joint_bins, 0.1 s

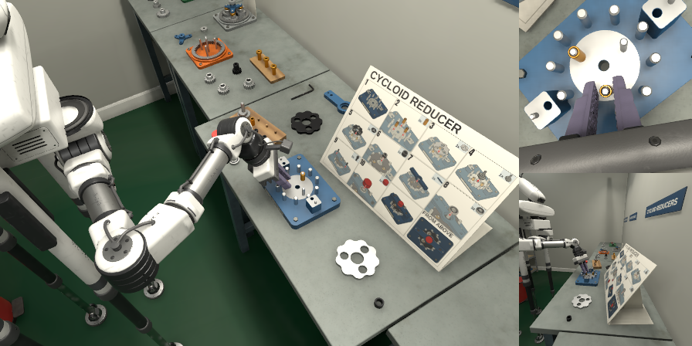R joints 89 94 -89 131 66 -77 -111, 673 -193 49, 45 -20 -87, -41 -91 0, 18. Torso joints 596. Base. Camera 411 -754 846, 21 60 -77, 90 -42 -9

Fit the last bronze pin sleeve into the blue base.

127 130 133 128 133 126 128 62 128 128 128 128
